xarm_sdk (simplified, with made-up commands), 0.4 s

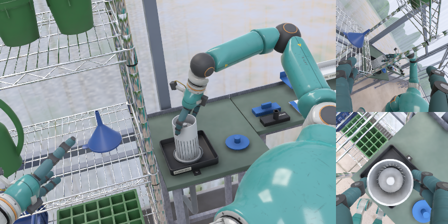R 496 -109 144, 33 10 -94, 30 -95 1, 78, tips 0 -52 146, 12 43 147, -12 43 147. L 432 348 331, 33 -94 -10, -51 -27 81, 126, tips 0 75 145, 12 -74 147, -12 -74 147. Base. Camera -234 573 858, 64 -54 -55, -70 -70 -12
right.set_servo_cartesian([495.6, -109.2, 144.3, 179.5, -20.2, 17.6])
right.set_gripper_position(529)
right.move_thumb(0.0, -52.2, 145.5)
right.move_index(11.5, 43.2, 146.9)
right.move_middle(-11.5, 43.4, 146.9)
left.set_servo_cartesian([431.9, 347.8, 330.6, 97.0, -34.9, 15.6])
left.set_gripper_position(850)
left.move_thumb(0.0, 75.1, 145.4)
left.move_index(11.5, -74.1, 146.5)
left.move_middle(-11.5, -74.1, 146.5)
base.move(0.0, 0.0, 0.0)

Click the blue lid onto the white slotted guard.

right.set_servo_cartesian([467.2, -151.5, 182.4, 179.6, -19.2, 20.3])
right.set_gripper_position(433)
right.move_thumb(0.0, -38.8, 145.6)
right.move_index(11.5, 40.4, 146.2)
right.move_middle(-11.5, 38.8, 146.2)
left.set_servo_cartesian([431.7, 347.8, 330.5, 97.0, -35.0, 15.6])
base.move(0.0, 0.1, 0.0)
